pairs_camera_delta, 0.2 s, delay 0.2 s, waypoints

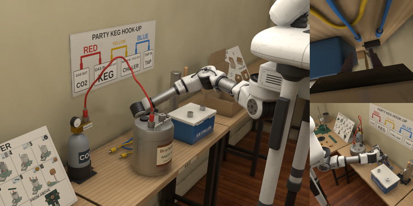R 29 94 1852, 48 27 83, -80 -24 54, 44. Base. Camera 828, 4 -93 -36

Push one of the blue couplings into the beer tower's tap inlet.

position x=+4 y=+24 z=+20 rotation rx=+0.0 ry=+0.0 rz=+0.0 | base forward=+0 left=+0 turn_left=+0.0
